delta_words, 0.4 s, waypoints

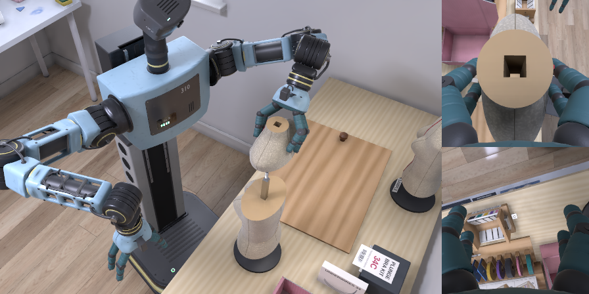R -207 943 504, 0 100 0, 75 0 66, 112, tips 19 -66 131, 19 66 131, -19 66 131, -19 -66 131. L 132 740 704, -35 77 -52, -84 -1 55, 72, tips 19 43 131, 19 -45 131, -19 -51 132, -19 50 131. Base. Camera 1996, 0 74 68, 100 0 0

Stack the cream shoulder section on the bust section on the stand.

R away 1 tipaway 0 L left 19 down 13 near 50 cw 1 close 15t500473496i500543490m500544495r500456494 B500500500
